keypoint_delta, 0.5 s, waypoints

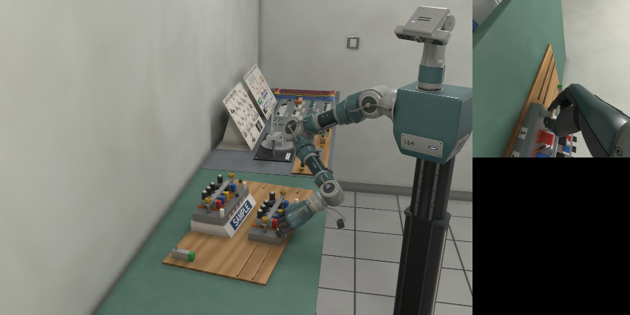R 146 898 1525, -59 68 44, -62 -2 -79, 3, tips 15 35 124, 16 61 125, 6 45 63, -10 42 56, -22 42 51. Base. Camera 959, 0 38 93, 100 1 0

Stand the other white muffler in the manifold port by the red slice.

R500501500504500506496500495t500494500i500503500m500500502r500499502l500500500 B500500500
